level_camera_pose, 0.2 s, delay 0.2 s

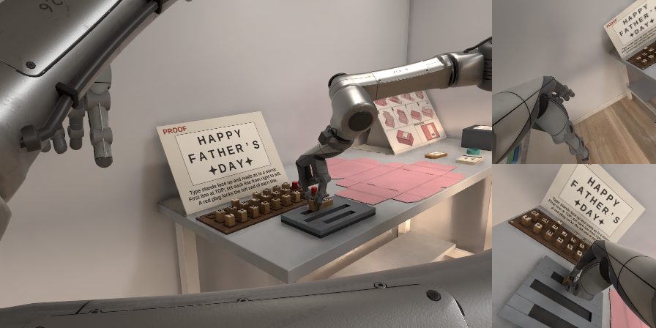R 145 315 864, 3 100 -5, -60 5 80, 3, tips 16 37 134, 17 63 135, 7 49 68, -11 46 60. L -184 84 432, 0 100 0, 68 0 -73, 104, tips 9 10 133, 25 -112 135, 6 -113 135, -11 -113 131. Base. Camera 364, -1 25 97, 100 5 0
R536579466503600495440505580003t500500500i500500500m500500500r500500500 L454521358500600500568500427104t500500500i500500500m500500500r500500500 B500500500

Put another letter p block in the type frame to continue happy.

R537581466500600499440501580000t502520492i503481493r500500501
